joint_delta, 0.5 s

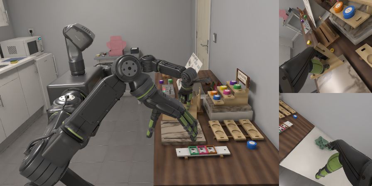R joints 84 82 -43 112 -93 96 -152, 402 -398 335, 0 1 -100, 100 0 0, 96, tips 15 -12 123, 21 106 124, 4 106 125, -13 107 122, -28 104 102. L joints 94 35 -98 82 78 -106 133, 530 254 112, -7 -19 -98, 0 -98 19, 1, tips 15 -40 125, 24 -56 125, 7 -57 125, -10 -42 56, -22 -41 51. Torso joints 377. Base. Camera 379 -964 671, -9 93 -35, 99 7 -7

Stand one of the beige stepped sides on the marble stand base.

L498500500499499501499499t502482493i497508496m499508496r500500501l501501501 B500500500
